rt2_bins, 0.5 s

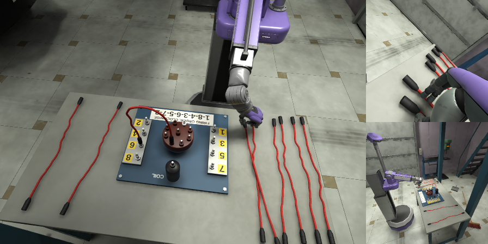R 524 58 29, 1 -5 -100, -17 98 -5, 27, tips 15 26 122, 23 68 123, 6 69 123, -9 31 78, -18 33 70. Base. Camera 1114 -183 823, -57 -5 -82, -12 99 2

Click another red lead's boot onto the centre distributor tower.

0 124 126 108 128 128 128 180 128 128 128 128 128 128 128 128 128 128 128 128 128 128 128 128 128 128
